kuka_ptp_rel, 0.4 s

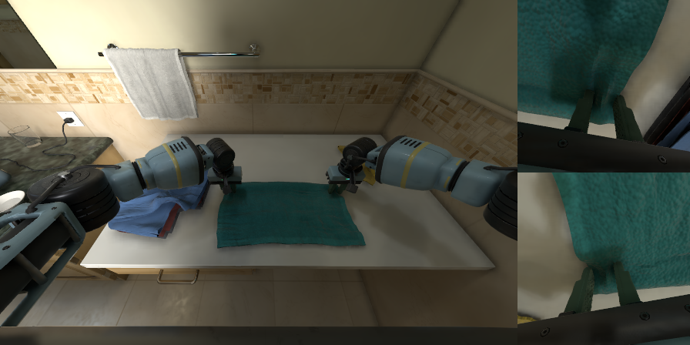R joints 106 39 -101 71 -94 67 34, 608 -299 797, 8 1 -100, -1 100 1, 28. L joints 100 18 -91 68 73 -75 -128, 611 116 796, 12 0 -99, -1 100 0, 27. Torso joints 420. Base. Head 0 46. Camera 187 0 1330, 70 0 -72, 0 -100 0

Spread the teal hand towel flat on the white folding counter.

R: PTP_REL {A1 -0.01, A2 -0.01, A3 0.02, A4 0.01, A5 -0.05, A6 -0.01, A7 0.03}
R: GRIP(20.7)
L: PTP_REL {A1 -0.04, A2 -0.02, A3 0.05, A4 -0.13, A5 0.10, A6 0.02, A7 -0.19}
L: GRIP(21.5)
